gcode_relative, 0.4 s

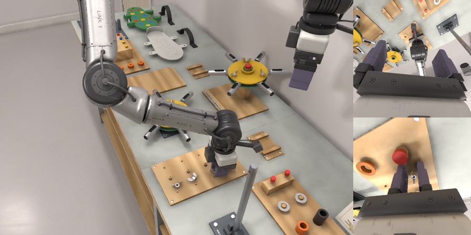R 472 -225 24, 0 -1 -100, 83 -55 1, 22. L 579 -120 375, 0 0 -100, 36 -93 0, 94. Base. Camera 755 -727 756, -49 54 -68, 74 68 0

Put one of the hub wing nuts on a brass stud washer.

T1 G91 G1 X-0.1 Y0.3 Z-0.3 A0.0 B0.0 C-0.2 S0.4
